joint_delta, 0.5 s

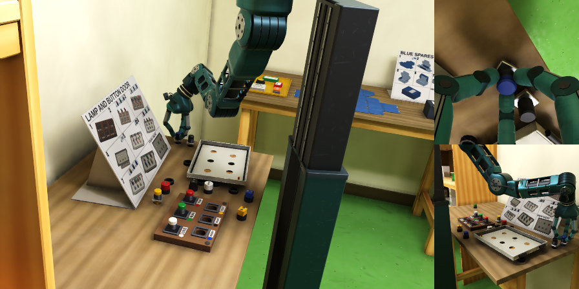R joints 76 32 68 40 -94 101, 267 -452 41, 0 0 -100, -99 -15 0, 20, tips 0 -19 153, 15 9 153, -16 9 153. Torso joints 744. Base. Camera 251 1057 696, -8 -91 -42, -99 5 9

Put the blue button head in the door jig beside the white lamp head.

R499505550504459535482t500512495i486492493m513493493 B500500500
